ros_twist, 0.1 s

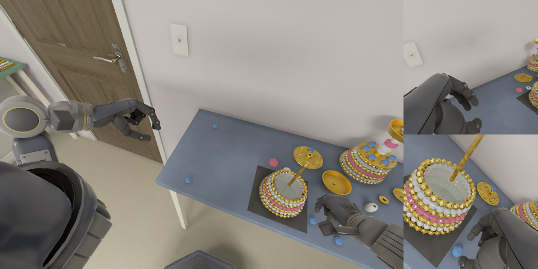R 383 -251 53, 0 0 -100, 98 18 0, 17, tips 15 24 124, 16 69 125, 6 44 74, -10 40 66, -21 40 59. L 343 262 282, 17 -54 -82, -94 17 -30, 19, tips 15 -30 124, 24 -64 125, 6 -64 125, -10 -40 66, -21 -40 59. Base. Camera 105 28 630, 60 23 -76, 36 -93 0

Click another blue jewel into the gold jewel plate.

right_twist: {linear: {x: -0.002, y: 0.005, z: -0.014}, angular: {x: 0.00, y: 0.00, z: 0.00}}
right_gripper: {position: 0.017}
right_thumb: {thumb_x: 0.000, thumb_y: 0.000, thumb_z: 0.000}
right_index: {index_x: 0.000, index_y: 0.000, index_z: 0.000}
right_middle: {middle_x: 0.000, middle_y: 0.000, middle_z: 0.000}
right_ring: {ring_x: 0.000, ring_y: 0.000, ring_z: 0.000}
right_little: {little_x: 0.000, little_y: 0.000, little_z: 0.000}
left_twist: {linear: {x: 0.000, y: 0.000, z: 0.000}, angular: {x: 0.00, y: 0.00, z: 0.00}}
left_gripper: {position: 0.019}
left_thumb: {thumb_x: 0.000, thumb_y: 0.000, thumb_z: 0.000}
left_index: {index_x: 0.000, index_y: 0.000, index_z: 0.000}
left_middle: {middle_x: 0.000, middle_y: 0.000, middle_z: 0.000}
left_ring: {ring_x: 0.000, ring_y: 0.000, ring_z: 0.000}
left_little: {little_x: 0.000, little_y: 0.000, little_z: 0.000}
cmd_vel: {linear: {x: 0.000, y: 0.000}, angular: {z: 0.00}}
